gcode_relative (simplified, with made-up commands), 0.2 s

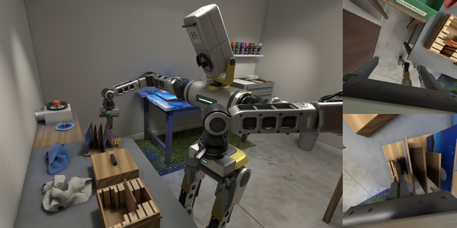R 338 -543 143, 0 0 -100, 88 -48 0, 3. L 400 280 280, 0 0 -100, 0 -100 0, 110. Base. Camera 737 530 650, -59 -72 -35, -78 62 4

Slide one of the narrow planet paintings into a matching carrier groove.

T1 G91 G1 X0.1 Y0.1 Z42.8 A0.0 B0.0 C0.0 S0.4
